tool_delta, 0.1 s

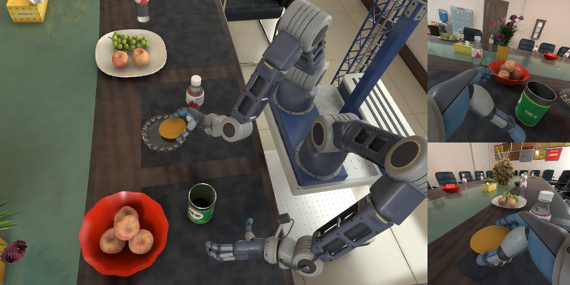R -39 867 637, -75 64 -16, -25 -5 97, 76, tips 14 -5 104, 19 78 107, 3 88 106, -10 87 103. L 120 875 304, -49 50 71, 84 5 54, 81, tips 12 28 91, 18 -107 92, 3 -107 94, -11 -108 90. Camera 1012, 8 83 56, 100 -9 0

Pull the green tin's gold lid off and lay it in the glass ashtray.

R500500500500500500496t500502500i500501500m500497501r500500500 L500500500t499500501i500499500m500500500r500500500
